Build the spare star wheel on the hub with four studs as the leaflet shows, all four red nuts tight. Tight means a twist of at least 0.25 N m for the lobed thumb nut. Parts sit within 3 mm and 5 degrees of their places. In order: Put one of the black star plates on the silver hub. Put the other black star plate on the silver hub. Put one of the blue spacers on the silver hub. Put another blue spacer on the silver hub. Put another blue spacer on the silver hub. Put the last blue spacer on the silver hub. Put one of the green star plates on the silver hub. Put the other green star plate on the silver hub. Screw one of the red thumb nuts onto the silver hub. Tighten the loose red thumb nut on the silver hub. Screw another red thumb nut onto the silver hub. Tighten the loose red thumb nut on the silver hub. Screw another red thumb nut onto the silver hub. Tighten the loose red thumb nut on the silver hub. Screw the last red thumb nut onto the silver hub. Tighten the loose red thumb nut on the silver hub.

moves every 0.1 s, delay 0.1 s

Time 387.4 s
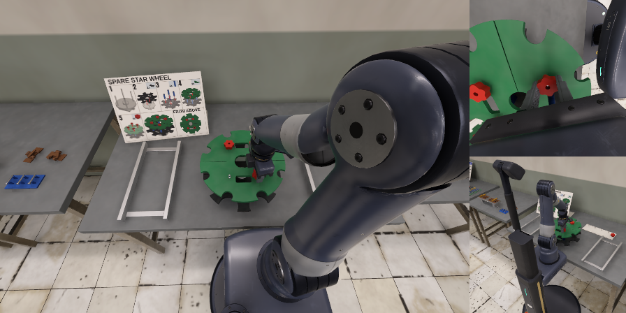C554 R519643335500600500512500401034e534523278 E497554

R501500500500553500500
R501500500500553500500
R501500500500552500500
R501500500500549500500
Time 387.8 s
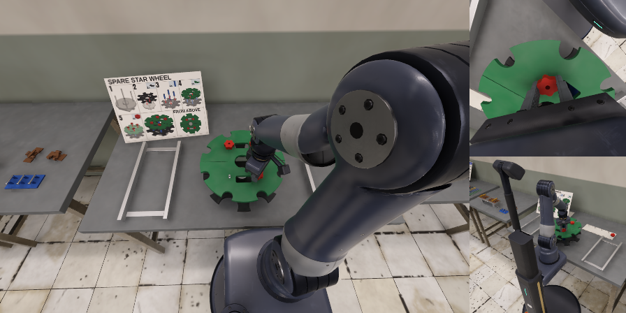C554 R519643335500600500437500422034e534523278 E497554

R501500500500531500500
R501500500500511500500
hold
hold
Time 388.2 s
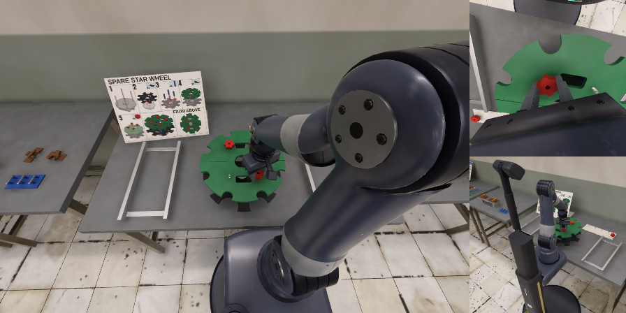C554 R519643335500600500413500451034e534523278 E497554

R501500500500500500510
hold
hold
hold
